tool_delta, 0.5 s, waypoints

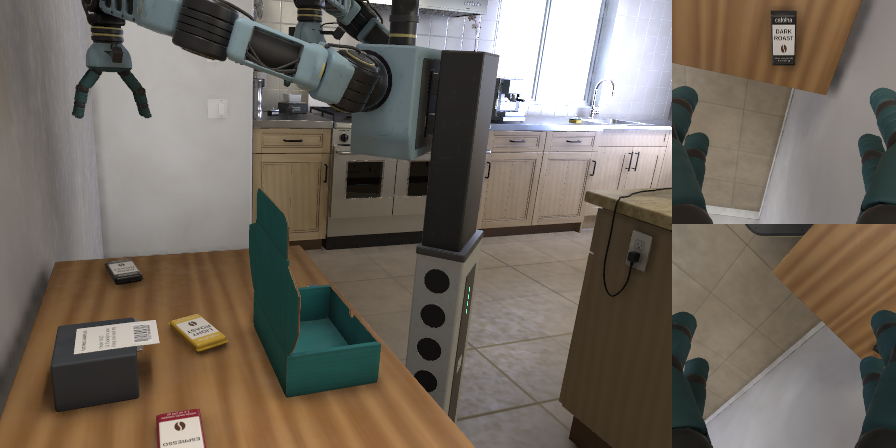R -67 47 1341, 0 100 0, -43 0 -90, 112, tips 19 -66 131, 19 66 131, -19 66 131, -19 -66 131. L -457 121 1123, 0 100 0, -84 0 -53, 112, tips 19 65 131, 19 -65 131, -19 -65 131, -19 65 131. Base. Camera 484, 2 29 96, 100 -5 0

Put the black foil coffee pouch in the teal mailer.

R500500500500500500500 L509500620500500500463t500483501i500519501m500519501r500481501 B500500500
